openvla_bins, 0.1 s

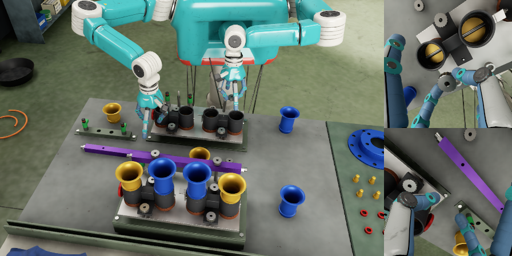R -136 -30 1148, -1 72 69, -99 -12 11, 33, tips 0 -23 123, 96 0 109, 0 23 123, -96 0 109. L 140 -110 1193, 1 83 56, -100 6 -7, 21, tips 0 16 123, 75 0 122, 0 -18 122, -76 0 122. Base. Camera 916, 0 -72 -69

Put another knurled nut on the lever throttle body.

128 128 128 128 128 128 67 128 128 128 128 128 128 128 128 128 128 128 128 124 134 137 128 131 130 11 128 128 128 128 128 128 128 128 128 128 128 128 128 128 128
